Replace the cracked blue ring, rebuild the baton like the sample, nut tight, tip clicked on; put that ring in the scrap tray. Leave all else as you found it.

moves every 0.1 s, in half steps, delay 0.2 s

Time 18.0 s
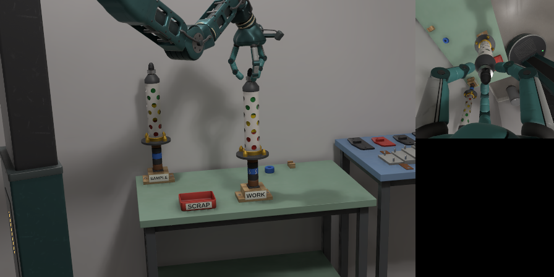C515 R527582730500600500428500430044t500469652i527516652m474515652e481548666

R498500500500550500500
R498500498500584500500i501501501
R498500500500604500500
R500498502500606500500t500502500i498499500m501499500
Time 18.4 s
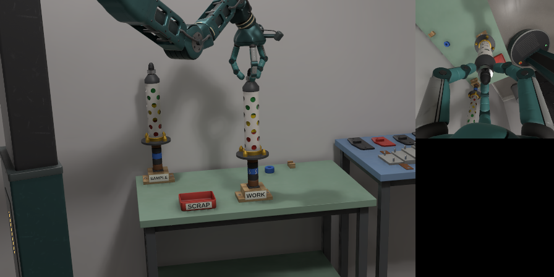C515 R527582729499600500413499450040t500472652i525514652m476514652e479545669

R502498502500590498500t500505500i495497500m503498501
R502498500500572498500
R500500500500562500500t500505500i495497500m504498500
R500500500500550500500t500501500i498499499m502499499
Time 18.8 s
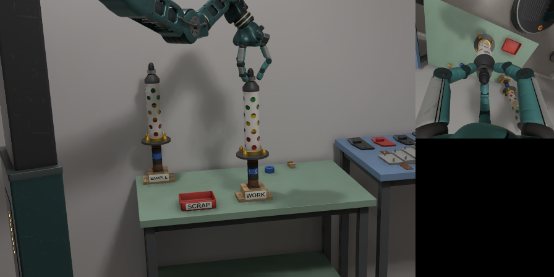C515 R527582730500600500401500516035t500475652i522513653m477513653e479533676

R498498500500532500500t500506497i492495496m508495496
R498500500500512500500t500513494i483490491m517490492
R498500500500496500500t500511495i485491492m514492493
R500500500500476500500t500512495i485491492m514492493
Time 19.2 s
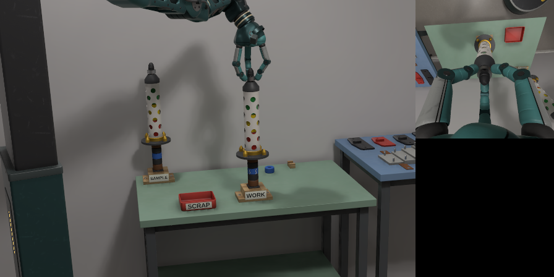C515 R527582730500600500411500546024t500479651i517510651m483510651e481519679

R500500500500454500500t500513494i484491491m514492492
R500500498500440500500
R500500498500426500500
R500500500500408500500
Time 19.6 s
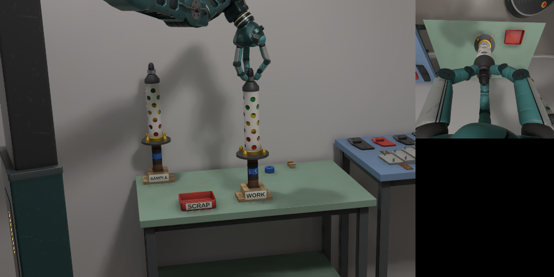C515 R527582730500600500403500525023t500480651i517510651m483510651e479534675

R500500500500394500500
R500500498500392500500t500513494i483490491m516491492
R502500498500412500500t500508497i490494495m509495496
R502500500500446500500t500501500i499499500m501499500
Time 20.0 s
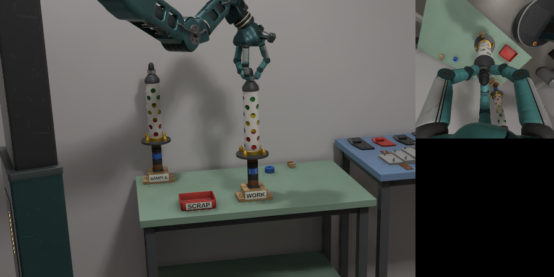C515 R527582730500600500409500459023t500480651i517510651m483510650e479546668

R500500500t500499500i501500500m499500500
R500500500500500500500t500499500i501501500m499501500
R498500500500528500500t500498499i501501499m499501499
R498500500500564502500t500498500i502501500m498501500
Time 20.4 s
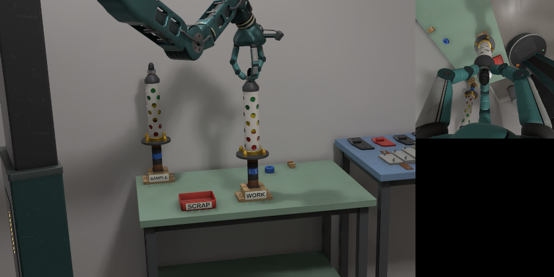C515 R527582730500600500427500431027t500478652i518511652m482511651e481548666

R500500500500592500500t500497500i503502500m497502500
R500500500500606500500i502501500m498501500
R500500502500602498500t500503501i498499501m501499502
R500498502500584498500t500503501m501499502
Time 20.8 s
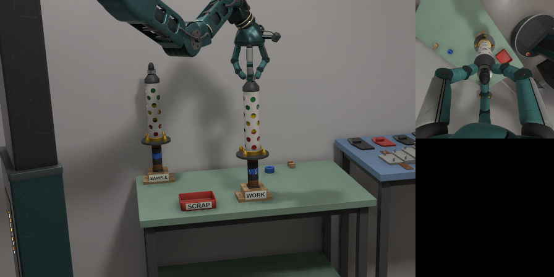C515 R527582729499600500401499484033t500475651i521512651m479512651e479542671

R500498500500566498500t500503501m502499501
R500498500500558500500t500502499i497498498m503498498
R500500500500542500500t500510495i487492493m513492493
R500498500500524500500t500515492i482489489m518489489
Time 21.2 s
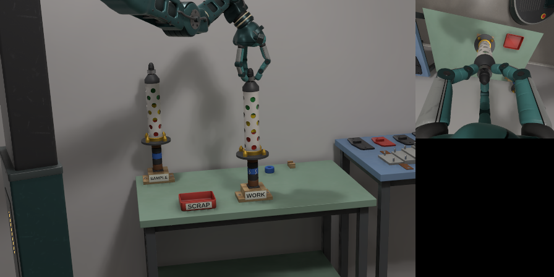C515 R527582730500600500405500531028t500478653i519511652m480511652e480527678

R498500500500506500500t500512494i484491491m514492492
R498498500500492500500
R500498500500468500500
R500498500500446500500
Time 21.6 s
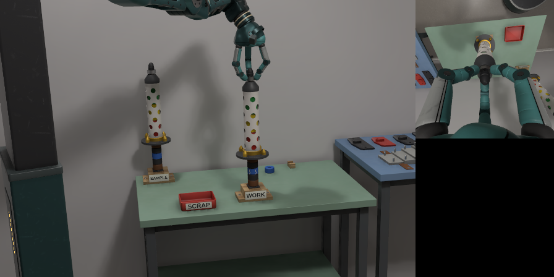C515 R527582730500600500410500544023t500480651i517510651m484510650e480522679

R500498498500434500500
R500498498500418500500
R500498498500402500500
R500498498500394500500t500512494i483490490m515492492
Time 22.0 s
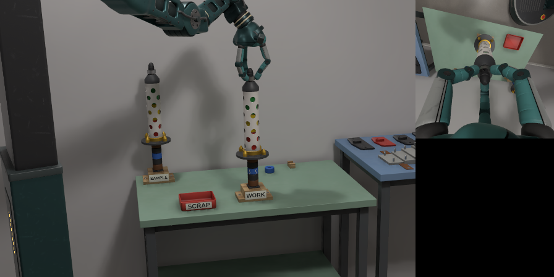C515 R527582730500600500400500507023t500480651i518510651m484510650e479539673

R500498498500396500500t500511495i484491492m514492493
R502498500502424500500t500505498i493496497m506497497
R502498500502460500500t500499500i501500500m499500500
R500500500500490500500t500499500
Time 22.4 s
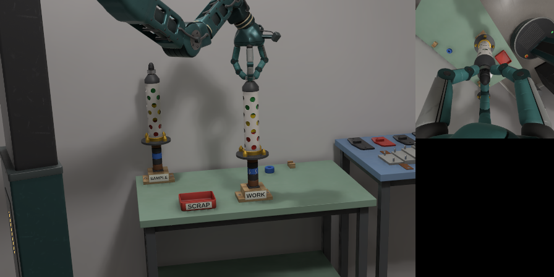C515 R527582730500600500424500435024t500480651i518510651m483510650e480547666

R498500500500508500500t500498500i501501500m499501500
R498500500500542500500t500498500i501501500m498501500
R500500500500578500500t500497500i503501500m497502500
R500500500500600500500
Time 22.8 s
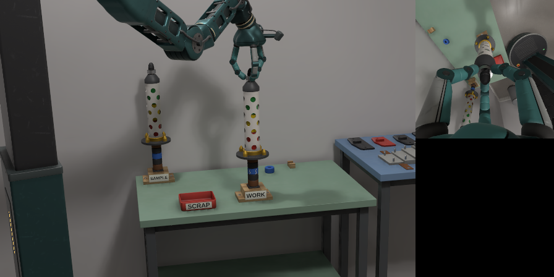C515 R527582730500600500424500435028t500477651i520511652m482511651e480547667

R500500500500608500500t500499501i500500501m498501502
R500500500500596500500t500503501i498499501m501499502
R500498502500574500500i497498501
R500500500500562500500t500502499i497498499m503498499
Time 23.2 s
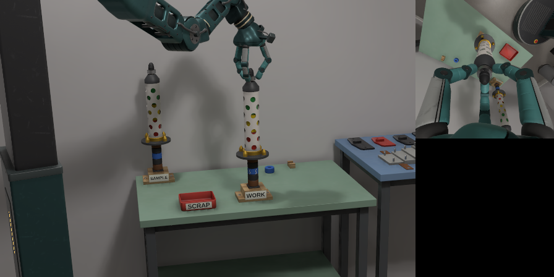C515 R527582730500600500400500501033t500475652i522512652m479512652e479537674

R500500500500552500500t500509496i488493494m512493494
R500498500500536500500t500512494i484491491m515491491
R498498500500516500500t500509496i488493494m512493494
R498498500500500500500t500511496i486492493m514492493
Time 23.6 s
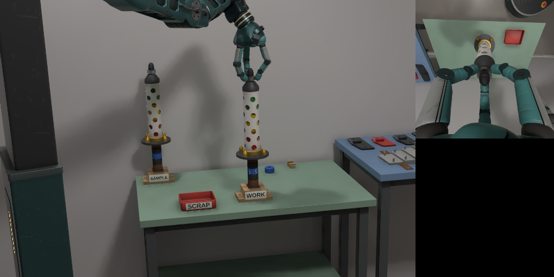C515 R527582730500600500409500542025t500479651i518510651m482510651e480522679

R500496500500482500500t500513495i483490491m517490491
R500496500500460500500
R500498498500442500500t500513494i483490490m518489490
R500498498500428500500
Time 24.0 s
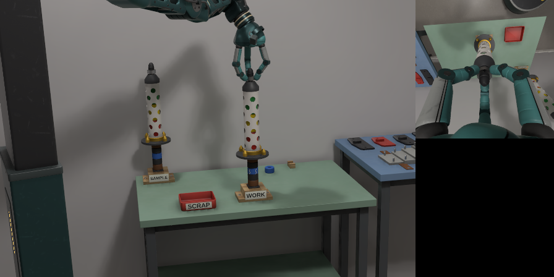C515 R527582730500600500407500537023t500480651i517510651m482510651e480528677

R500498498500410500500
R500498498500396500500
R500498498500394500500t500514493i482490490m519489489
R500498498502406500500t500509496i488493494m513492494
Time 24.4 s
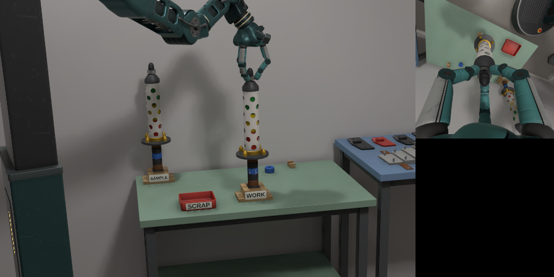C515 R527582730499600500404499472023t500480651i517510651m483510651e479543670

R502498498502438500500t500502499i497498499m503498499
R500498500500470500500t500499500i501500500m499500500
R500498500500490500500t500499500i501501500m499501500
Rt500498500i501501500m499501500
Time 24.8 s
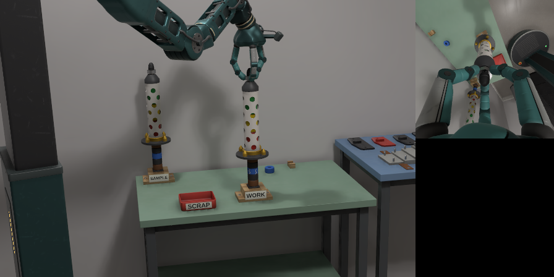C515 R528582730500600500427500432025t500479651i517510652m482510652e481548666

Rt500498500i502501500m498501500
Rt500495500i505503500m496502500
Rt500495500i506503500m496502500
Rm496502500
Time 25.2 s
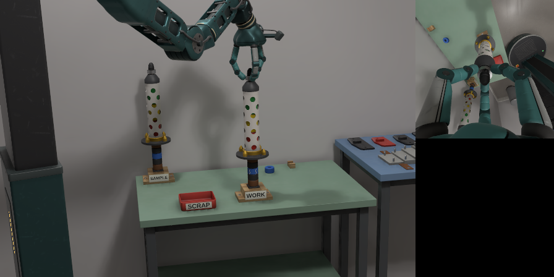C515 R527582730500600500429500430030t500477652i520512652m480512652e481548666

R498502500t500498501
R498504498
hold
hold
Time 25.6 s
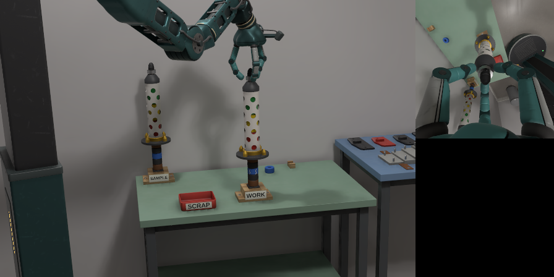C515 R527582730500600500428500430041t500472652i525515652m476514652e481548666

hold
R500500500500506500500
R500500500500518500500
R500500500500550500500m500500501
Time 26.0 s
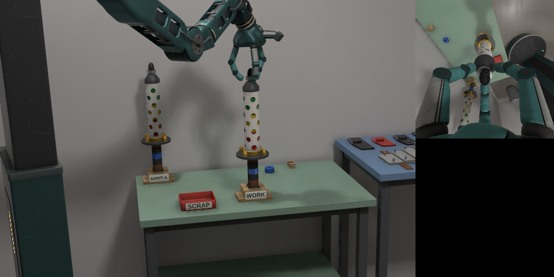C515 R527582729500600500427500431041t500472653i525515652m475514652e481548666

R500500500500582500500
R500500502498604500500
R498500502498608500500t500503500i498499501m503499500
R500498502500592498500t500505500i497498501m505497500
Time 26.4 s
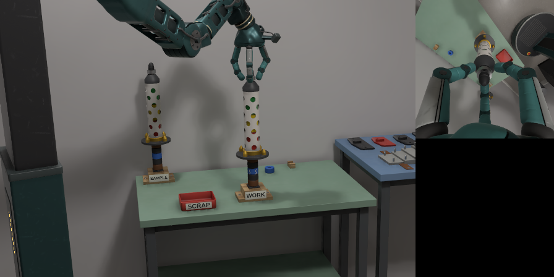C515 R527583729499600500403499476041t500472653i525515652m475514653e479543670

R500498500500572498500t500505500i496498500m505497500
R502498500500562500500t500505500i495497500m504497500
R500498500500548500500t500503499i495497498m504498498
R500500500500530500500t500510496i487492494m513493494
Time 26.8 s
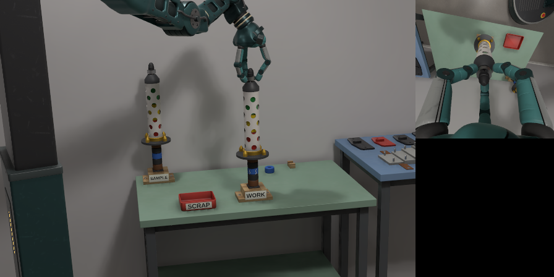C515 R527582730500600500406500533031t500477653i522512653m480511653e480528677

Rt500501500i498499500m501500500
R498500500500496500500t500504498i495497498m505497498
R498500500500474500500t500511495i487492493m513493493
R498502498500452500500t500516492i481489489m519489489
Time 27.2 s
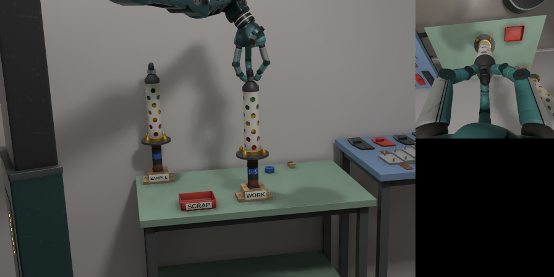C515 R527582730500600500410500544026t500479652i519511652m482510652e481520679

R500500498500438500500t500514494i483490491m517490491
R500500498500424500500t500515493i481489490m518490490
R500500498500406500500i481489489
R500500498500394500500
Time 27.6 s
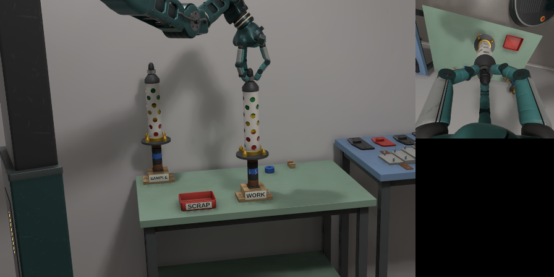C515 R527583730500600500400500503023t500480651i518510651m484509651e479538674

R502500498500394500500i482489490m517490491
R502500498500414500500t500507497i491494496m509495496
R502498500502450500500t500499500i499500500m501500500
R500500500i501500500m499500500
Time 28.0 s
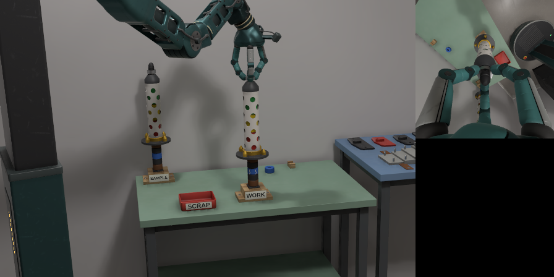C515 R527582729500600500422500437023t500480651i518510651m484509651e480548667

R500500500500502500500t500499500i501501500m499501500
R500500500500530500500t500499500i501501500m499501500
R500500500500568500500t500498500i502501500m498501500
R500500500500596500500t500494500i505503500m495503500
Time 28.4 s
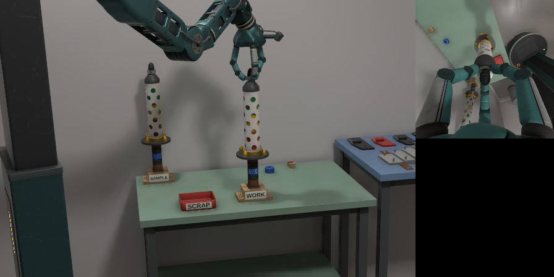C515 R527582730500600500418500442028t500477652i520512652m482511652e480548666

R498500500498608500500t500493500m494503500
R500498500500600500500t500499500i500500501m500500501
R500498502500582498500t500508499i491495498m509495498
R502500502500566498500t500501500i499500500m501500500
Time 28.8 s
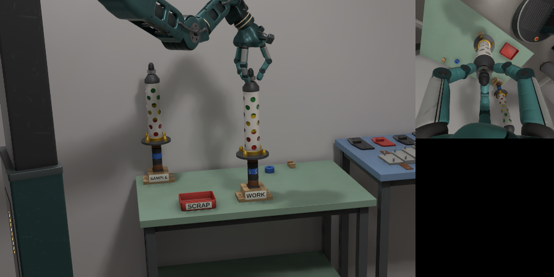C515 R527582729499600500400499503038t500472652i524514652m477513652e479538673

R500500500500556500500t500503501i497498501m502499501
R500500500500540500500t500504499i494496498m506497498
R498498500500522500500t500514494i483490491m518490491
R498498500500502500500t500518491i478487486m522487486
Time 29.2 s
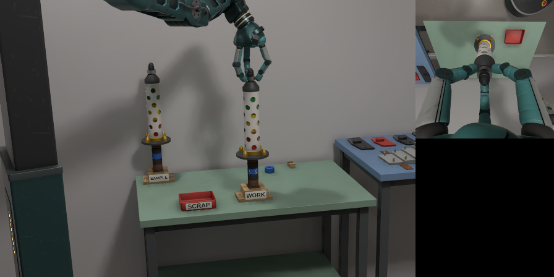C515 R527583730500600500410500543027t500477652i519511652m482510652e480522679

R500498500500486500500t500513495i483490491m517490491
R500498500500464500500t500512495
R500498498500444500500
R500498496500432500500
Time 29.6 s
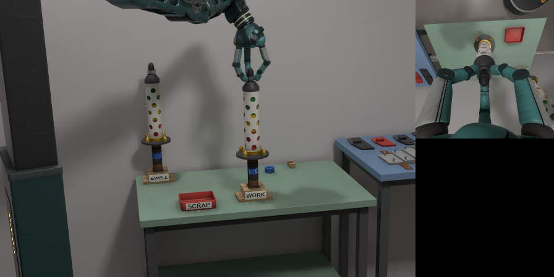C515 R527583730500600500406500535023t500479651i517510651m484509651e480527678

R500498498500414500500
R500498500500398500500i485491492m516491491
R500498498500392500500i484490491
R500498498500400500500t500510496i487492493m513492493
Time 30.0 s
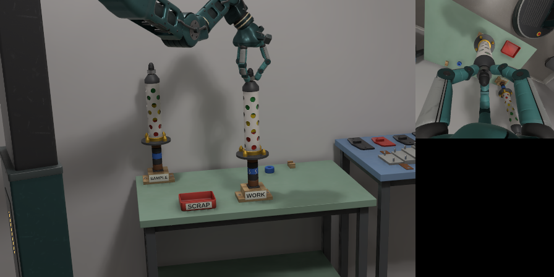C515 R527583730500600500403500476023t500479651i517510651m484509652e479543670

R502498498500432500500t500503499i495497498m505497498
R502498500502466500500t500499500i501500500m499500500
R500500500500494500500t500499500
R498500500500514500500t500498500i501501500m499501500
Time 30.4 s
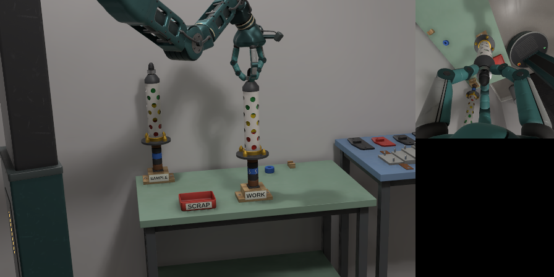C515 R527582729500600500427500431026t500478652i518511652m483510652e481548666

R498500500500550500500t500498500i502501500m498501500
R500500500500584500500t500495500i504503500m494503500
R500500500500604500500t500496500i505503500
R500500502500606500500t500502500i498499500m502499500
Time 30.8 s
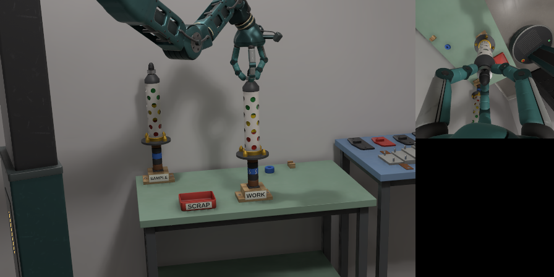C515 R527582729500600500406500467034t500473652i522513652m479512652e479546668

R500500500500592500500m503498500
R500498500500574500500
R500500500500562500500i499500500m499500500
R500498500500548500500t500505498i494496497m507496497
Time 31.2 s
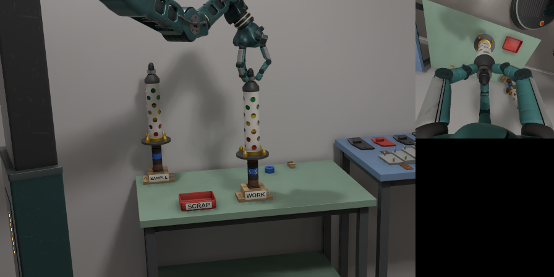C515 R527583729500600500403499523030t500476652i520511652m481511652e479533676

R500498500500530500500t500501500i499499500m501499500
Rt500503499i495497498m505497498
R498500500500496500500t500511496i485491493m514492493
R498502500500474500500t500519491i476486486m523487486
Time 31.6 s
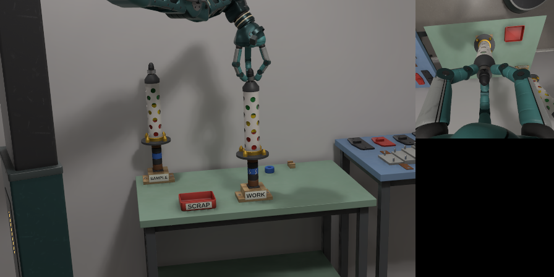C515 R527582730500600501411500545026t500478652i518510651m483510651e481520679

R500500500500452500500t500519490i477486485m523487485
R500500498500438500500m522487486
R500500498500424500500t500518491
R500500498500406500500
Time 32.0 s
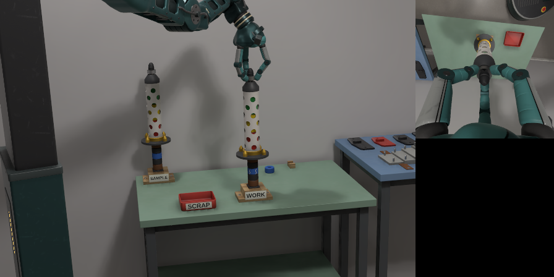C515 R527583730499600500401499511023t500479651i517510651m484509651e479534675

R500500498500394500500
R502500498500394500500
R502500500500414498500t500509496i488493494m511493494
R502500500502450498500t500499500i499500500m501500500
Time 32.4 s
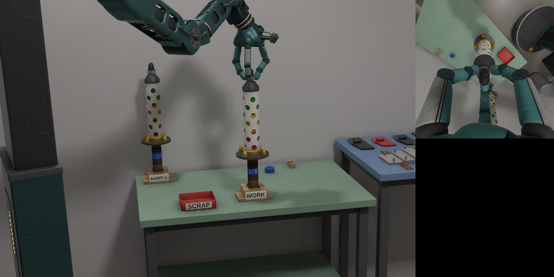C515 R527582729499600500414499449023t500479651i517510651m484509651e480546668

Ri501500500m499500500
R500500500500502502500t500499500i501501500m499501500
R500500500500530502500t500499500i501501500m499501500
R500500500500568500500t500498500i502501500m498501500
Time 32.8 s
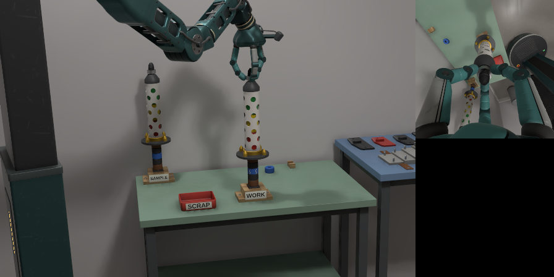C515 R527582729500600500427500432027t500477651i519511652m482510651e481548666

R500500500498596500500t500497500i503502500m497502500
R498500502498608500500i502501500m498501500
R500498502500600498500t500503501i498499501m501499501
R500500500500582498500t500503501
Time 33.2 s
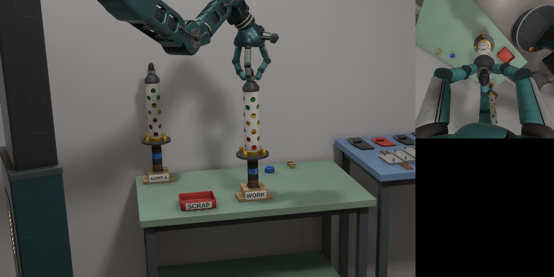C515 R527582729499600500401499486033t500474651i521512652m480512651e479541672

R502500500500566500500t500503501
R500500500500556500500t500503499i495497498m505497498
R500498500500540500500t500511495i485491492m514492493
R498498500500522500500t500512494i484491491m515491492
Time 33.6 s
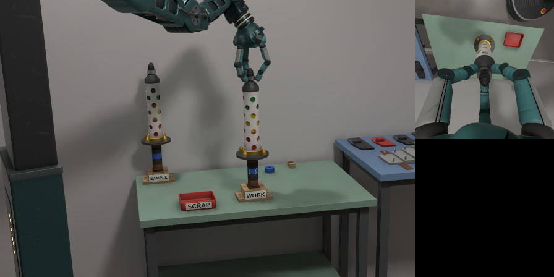C515 R527583729500600500407500537027t500477653i519511653m482511652e480526678

R498498500500504500500t500510495i487492492m514492492
R498498500500486500500
R500498500500462500500t500511495i485491492m516491491
R500498498500444500500t500512494i483491491m517490490
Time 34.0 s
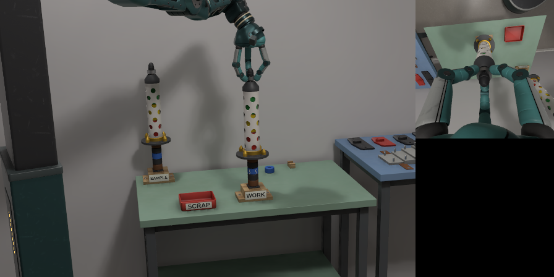C515 R527583730500600500409500542024t500479651i517510651m483510651e480523679

R500498498500432500500t500513494i482490490m518489489
R500498498500414500500t500514493i482490489m519489488
R500498498502398500500i482490489
R500498498502394500500t500515493i480489488m521488487
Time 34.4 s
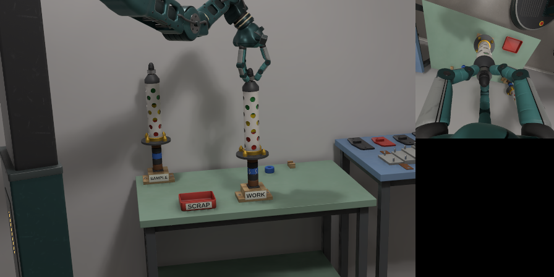C515 R527583730499600500401499485023t500480651i516510651m483510651e478540673

R500496498500400500500t500512494i484491491m517490490
R502496500500432498500t500504498i494497497m506496497
R502498500502464500500t500499500i501500500m499500500
Rt500499500i501501500
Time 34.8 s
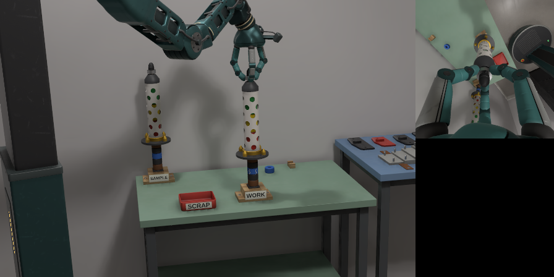C515 R527583729500600500425500434024t500479651i517510651m483510651e480548666

Rt500498500i501501500m499501500
R498498500t500498500i501501500m498501500
Rt500496500i503502500m497502500
Rt500498500
